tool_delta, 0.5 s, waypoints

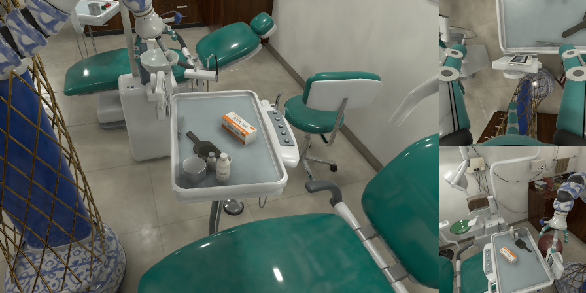R -180 476 977, 20 94 27, -41 33 -85, 142, tips 0 -82 146, 71 41 146, -71 41 146. Camera 717, 1 67 74, 100 -2 0

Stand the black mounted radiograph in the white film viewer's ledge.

R501492477499526500500t500500500i499500500m501500500
